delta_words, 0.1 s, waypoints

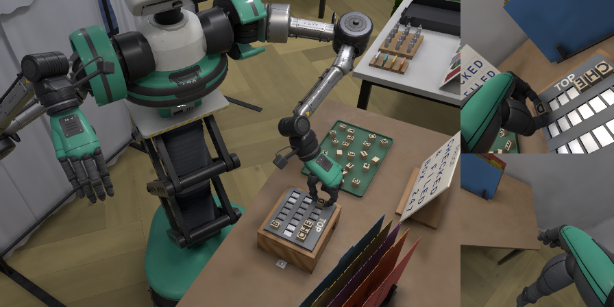R -291 589 561, 0 100 0, 48 0 -88, 96, tips 15 -12 123, 21 106 124, 4 106 125, -13 107 122, -28 104 102. L 200 853 689, -1 100 -1, -83 0 56, 9, tips 16 -30 125, 15 -63 125, 7 -45 63, -10 -43 56, -22 -42 51. Base. Camera 954, -3 70 72, 100 5 0

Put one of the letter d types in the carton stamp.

R right 1 tipaway 0t500500500i500500500m500500500r500500500 L up 4 open 5t500504500i500496500m500500500r500500500l501501501 B500500500
